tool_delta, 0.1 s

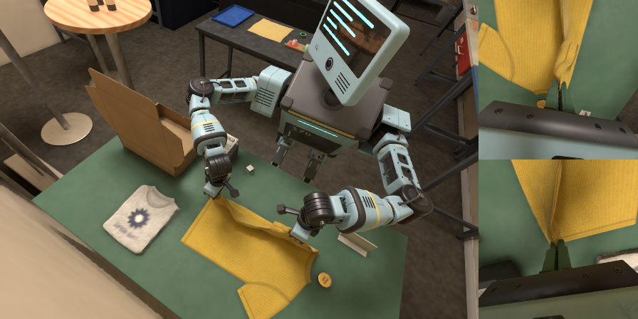R -6 814 406, -1 100 0, -52 -1 -86, 3. L 270 748 242, 0 100 -1, 54 1 84, 4. Base. Camera 900, 8 81 58, 99 -10 0

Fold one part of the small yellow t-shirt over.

R499483496499500500497 L501529492502500496496 B500500500
